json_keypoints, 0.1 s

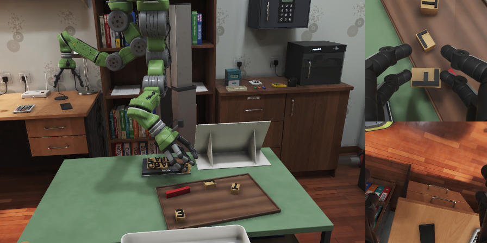R 360 -387 207, 10 8 -99, 99 -13 9, 126, tips 18 -74 147, 18 74 147, -18 74 147, -18 -74 147. L 184 630 100, -48 50 -72, 72 70 1, 33, tips 18 24 146, 18 -25 147, -18 -26 147, -18 26 147. Base. Camera 708 1471 619, -48 -81 -35, -85 52 -2
{"right": {"points": [348.9, -396.4, 325.7, 288.3, -377.6, 200.3, 432.7, -396.5, 212.9], "thumb": [18.4, -73.8, 146.7], "index": [18.4, 73.6, 146.7], "middle": [-18.4, 73.6, 146.7], "ring": [-18.4, -73.7, 146.7]}, "left": {"points": [241.5, 570.0, 186.8, 202.9, 648.7, 100.6, 164.9, 611.5, 100.1], "thumb": [18.4, 24.4, 146.2], "index": [18.4, -24.8, 146.6], "middle": [-18.4, -26.1, 146.5], "ring": [-18.4, 26.2, 146.6]}, "base": [0.0, 0.0, 0.000]}

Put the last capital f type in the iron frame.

{"right": {"points": [348.8, -396.7, 325.6, 288.2, -377.7, 200.3, 432.6, -396.6, 212.9]}, "left": {"points": [236.2, 523.6, 182.3, 184.7, 594.3, 96.0, 153.1, 551.2, 96.0], "thumb": [18.4, 24.5, 146.3], "index": [18.4, -25.0, 146.2], "middle": [-18.4, -19.2, 144.7], "ring": [-18.4, 19.1, 144.7]}}
